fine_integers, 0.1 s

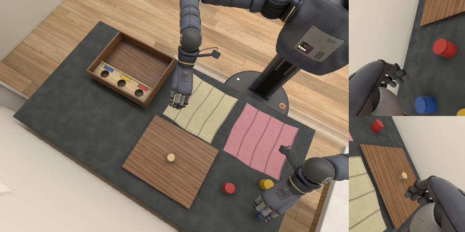R 579 -320 155, 22 -13 -97, 79 61 9, 64, tips 15 9 125, 21 87 126, 4 89 125, -12 91 122, -28 93 108. L 716 158 115, 23 33 -92, -85 52 -3, 71, tips 15 -4 125, 21 -90 126, 4 -90 125, -12 -91 122, -28 -93 108. Base. Camera 859 -152 870, -26 -18 -95, -59 81 1
57880,-31967,15462,12921,25810,-319,6369,1507,940,12488,2094,8681,12561,407,8937,12542,-1241,9082,12168,-2804,9270,10801,71616,15828,11495,-13562,24020,2479,7063,1517,-443,12462,2095,-9006,12555,412,-9006,12538,-1239,-9124,12158,-2784,-9274,10798,0,0,0

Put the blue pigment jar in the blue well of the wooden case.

58891,-30900,15251,12158,25960,-225,7163,1512,302,12494,2094,8991,12569,407,9037,12542,-1249,9086,12166,-2802,9270,10817,73653,18525,9232,-11886,24039,2857,7207,1530,-382,12445,2092,-9061,12548,409,-9031,12539,-1244,-9106,12158,-2788,-9278,10813,1,0,0
